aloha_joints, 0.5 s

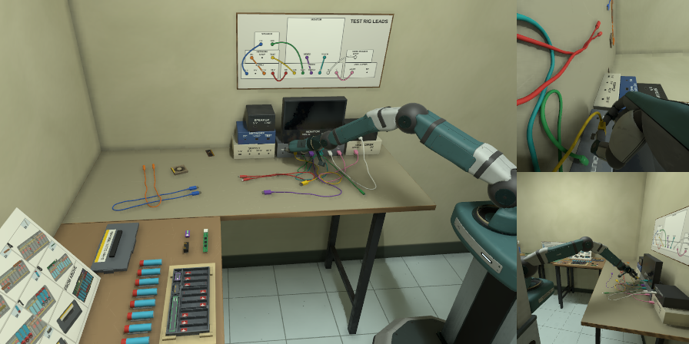R joints 54 65 63 -10 -55, 519 -675 868, -9 -73 -68, 97 -23 12, 4, tips 17 34 106, 18 60 108, 6 45 63. Torso joints 606. Base. Camera 862 762 1633, -11 -85 -51, -99 11 2
[0.950, 1.137, 1.101, -0.174, -0.963, 0.04, 0.017, 0.034, 0.106, 0.018, 0.060, 0.108, 0.006, 0.045, 0.063, 0.606, 0.000, 0.000, 0.000]

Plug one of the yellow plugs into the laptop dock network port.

[0.950, 1.240, 0.983, -0.178, -0.981, 0.00, 0.018, 0.042, 0.103, 0.019, 0.054, 0.105, 0.006, 0.045, 0.063, 0.606, 0.000, 0.000, 0.000]
